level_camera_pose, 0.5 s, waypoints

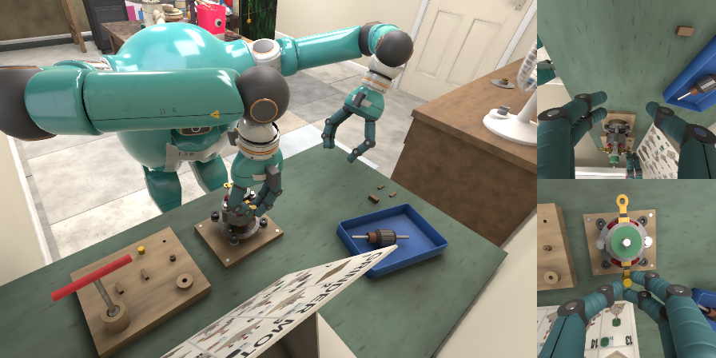R 1 401 388, -1 99 12, 80 -6 60, 2, tips 0 -12 145, 12 13 148, -12 2 144. L 198 395 588, -32 91 -27, 64 0 -77, 49, tips 0 34 146, 12 -33 147, -12 -33 147. Base. Camera 526, 4 65 76, 100 -7 0
R500600347499599512580494560002t500500500i500500500m500500500 L550599397468591473564500423049t500500500i500500500m500500500 B500500500

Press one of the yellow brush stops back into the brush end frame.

R500600347499599512580494560017t500494500i500505499m500513502 L550599397468591473564500423050i500499500
